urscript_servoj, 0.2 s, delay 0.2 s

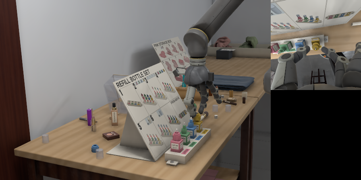R joints -87 33 -54 126 30 48 92, 382 272 113, 0 1 -100, -19 -98 -1, 37, tips 0 -32 176, 30 124 157, 0 29 178, -30 124 157. Torso joints 748. Base. Camera -64 1630 543, 45 -86 -24, -89 -46 -3
servoj([-1.5184, 0.5692, -0.9444, 2.2078, 0.5193, 0.8303, 1.6053])
rq_move(193)
set_thumb([0.000, -0.032, 0.176])
set_index([0.030, 0.124, 0.157])
set_middle([0.000, 0.029, 0.178])
set_ring([-0.030, 0.124, 0.157])
set_torso([0.748])
set_base([0.000, 0.000, 0.0000])

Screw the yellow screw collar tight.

servoj([-1.4160, 0.5466, -0.8184, 2.2108, 0.4877, 0.7569, 1.3144])
rq_move(210)
set_thumb([0.000, -0.026, 0.175])
set_middle([0.000, 0.023, 0.178])
set_base([0.000, 0.000, -0.0001])
